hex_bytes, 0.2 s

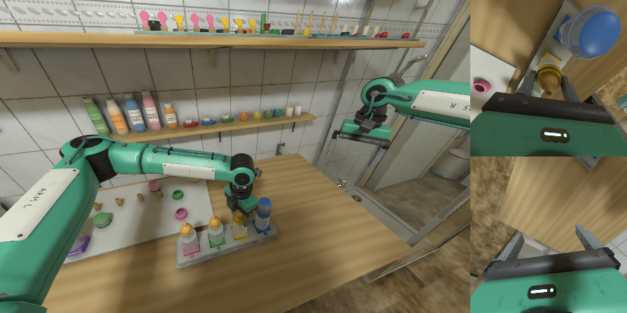R 376 292 426, 0 100 0, -87 0 49, 110. L 16 477 340, -1 100 0, 64 0 -77, 53. Base. Camera 1459, 0 55 83, 100 0 0

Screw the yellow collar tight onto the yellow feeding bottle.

8008008008008008000008088007FF7FF7F7810626800800800
